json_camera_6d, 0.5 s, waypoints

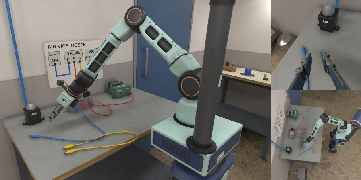R -421 135 960, -67 67 33, 14 -32 94, 28. Base. Camera 540, 1 -95 -32
{"arm": {"position": [-0.421, 0.135, 0.960], "rotation": [-0.730, -0.672, -0.121, 0.142, -0.323, 0.935], "gripper": 0.028}, "base": [0.000, 0.000, 0.000]}

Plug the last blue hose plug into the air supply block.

{"arm": {"position": [-0.436, 0.174, 0.925], "rotation": [-0.734, -0.644, -0.215, 0.006, -0.322, 0.947], "gripper": 0.028}, "base": [0.000, 0.000, 0.000]}
